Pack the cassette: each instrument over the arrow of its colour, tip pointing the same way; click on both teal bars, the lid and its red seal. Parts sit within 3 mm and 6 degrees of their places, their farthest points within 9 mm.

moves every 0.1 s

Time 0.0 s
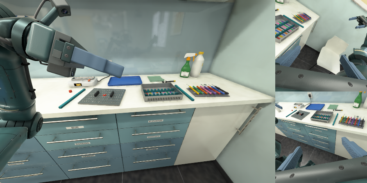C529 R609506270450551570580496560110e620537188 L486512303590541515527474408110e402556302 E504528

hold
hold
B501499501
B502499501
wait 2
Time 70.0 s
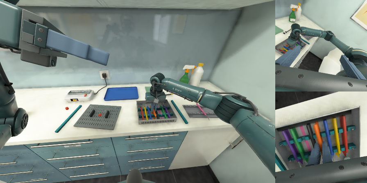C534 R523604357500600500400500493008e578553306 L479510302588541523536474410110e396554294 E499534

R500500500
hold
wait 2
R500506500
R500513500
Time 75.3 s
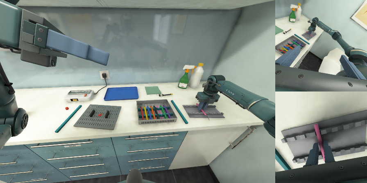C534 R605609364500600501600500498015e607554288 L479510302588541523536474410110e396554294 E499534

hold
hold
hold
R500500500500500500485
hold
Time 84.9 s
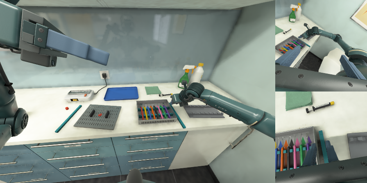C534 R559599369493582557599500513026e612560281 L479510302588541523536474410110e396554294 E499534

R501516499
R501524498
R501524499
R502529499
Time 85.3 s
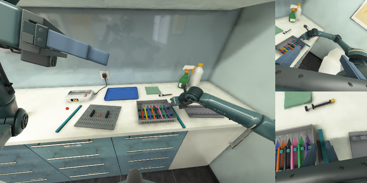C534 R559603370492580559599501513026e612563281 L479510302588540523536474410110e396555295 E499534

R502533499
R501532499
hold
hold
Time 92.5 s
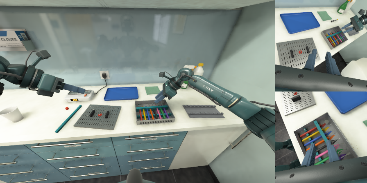C534 R528585360446583517529499596030e601557292 L435552334554566552579480443026e376571263 E499534

R556491484499533500500 L458539528497487507500
R557491483499533499500 L458539528497486508500
R556491484499532499500 L458538528497486508500e500505494
R554492485499531499500 L458538529497486508500
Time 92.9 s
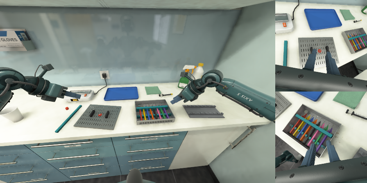C534 R552581353460583539569500572030e619553274 L417568345536573558591486460026e374573258 E499534

R550493486499528499500 L459539528496487508500
R538494489499522500500 L458538528497486507500
R526497493499515500500 L459538527497486507500
R512499497 L463539525497488507500
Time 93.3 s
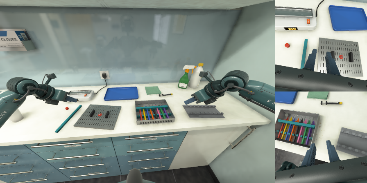C534 R568579348474583549589500546030e625548262 L400584357517579559598494479026e375574259 E499534

R504500499500502499500 L470537521498490506500
L482531513499494503500
L493524506500497501500
R500500500 L499512502
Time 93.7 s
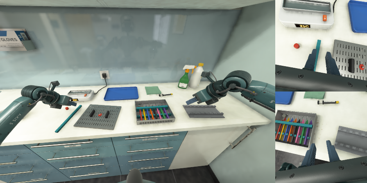C534 R569579348476584549590500544030e626548261 L391598362507581558599499488026e377577260 E499534

L500504501
hold
hold
L498507499
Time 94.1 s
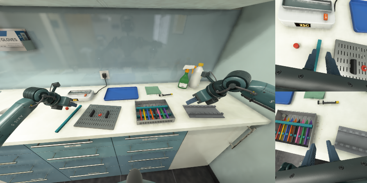C534 R569579348476584549590500544030e626548261 L391599363507581558599500489026e377577260 E499534

L496516499
L495524499
L495526499
L497523499
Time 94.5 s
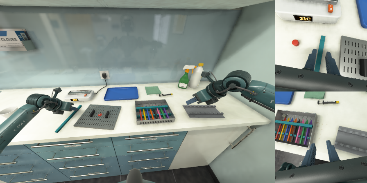C534 R569579348476584549590500545030e626548261 L389609362507581558599500489026e378579257 E499534

L499517500
L500509500
hold
hold
hold
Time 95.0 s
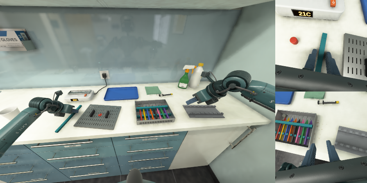C534 R569579348476584549590500545030e626548261 L389612362507581558599500489026e378581256 E499534

L500500500500500500474
hold
hold
hold
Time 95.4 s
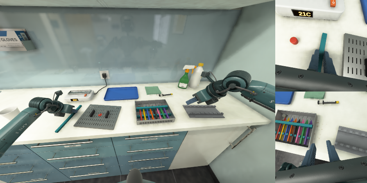C534 R569579348476584549590500545030e626548261 L389612362507581558599500489013e378581256 E499534

hold
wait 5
L500494500
L500485500
L501472500
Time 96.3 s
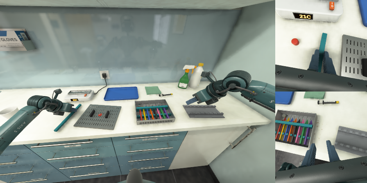C534 R569579348476584549590500545030e626548261 L389608362507581558599500489013e378580257 E499534

L502463500e498491508
L510463500500503500500
L523473499500507500500
L540485498499511500500
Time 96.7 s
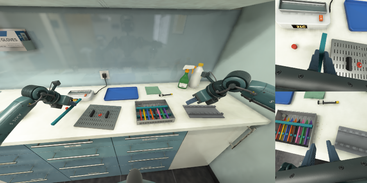C534 R569579348476584549590500545030e626548261 L395595362511581558598500482013e377577260 E499534

L555492497499515500500
L565494497500517500500
L570495496501519500500
L570496495500519500500e521510522
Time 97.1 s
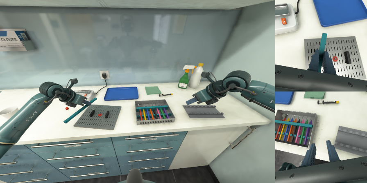C534 R569579348476584549590500544030e626548261 L422593360524581553591500459013e382579266 E499534

L570496495500519499500
L570497496500519499500
L569498495500519500500
L570498495500519500500
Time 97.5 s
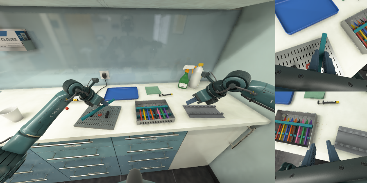C534 R569579348476584549590500544030e626548261 L451592359537581545577500436013e393582277 E499534

L570499495500519500500
L569500495500519500500e537503526
L569500495500519499500e540502525
L569500494500519499500e542499524
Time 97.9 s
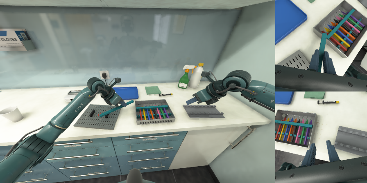C534 R569578348476584549590500544030e626548261 L481591357548581532556500417013e408582288 E499534

L569500494500519500500e543495522
L568500495500519500500e545492521
L568500495500519499500e547490519
L567500495500518499500e548488516
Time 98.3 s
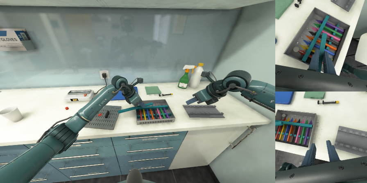C534 R569579348476584549590500544030e626548261 L509592354556581518531499405013e426579297 E499534

L566500494500518500500e550485513
L558502495501516500500
L545507497501513500500
L529512499500508499500
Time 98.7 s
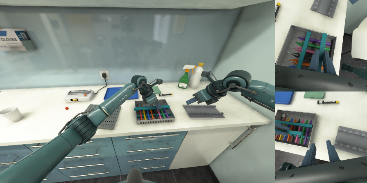C534 R569578348476584549590500544030e626548262 L531593352558581506510500400013e445573301 E499534

L515516499500504499500
L505514500
L500508500
hold
